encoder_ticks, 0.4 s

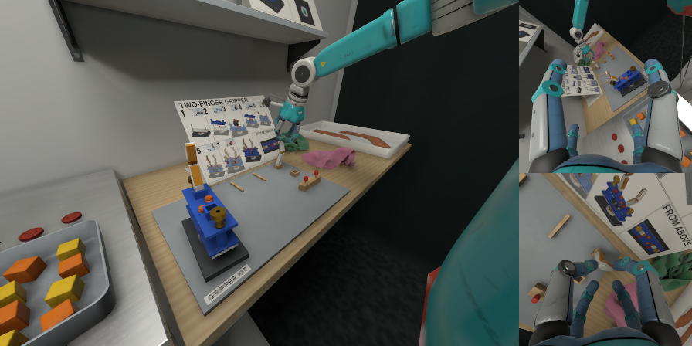R joints 68 80 -87 79 -89 47 -73, 546 -540 1008, 37 -6 -93, -2 -100 6, 33, tips 0 -23 123, 23 0 123, 0 23 123, -23 0 123. L joints 51 42 -16 111 -75 77 -114, 419 93 1265, 1 -89 -46, -100 -1 0, 126, tips 0 73 123, 73 0 123, 0 -73 123, -73 0 123. Torso joints 562. Base. Head -42 28. Camera 144 -61 1184, 66 -59 -47, -67 -74 0
2827,2960,1053,2947,1036,2581,1214,33,0,-23,123,23,0,123,0,23,123,-23,0,123,2628,2530,1870,3313,1191,2919,752,126,0,73,123,73,0,123,0,-73,123,-73,0,123,562,0,0,2048,1570,2365

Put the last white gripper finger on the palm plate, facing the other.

2768,2899,1082,2827,1139,2552,1087,33,0,-24,124,23,0,124,0,23,123,-23,0,123,2628,2530,1870,3313,1192,2919,752,126,0,73,123,73,0,123,0,-73,123,-73,0,123,562,0,0,2048,1570,2365
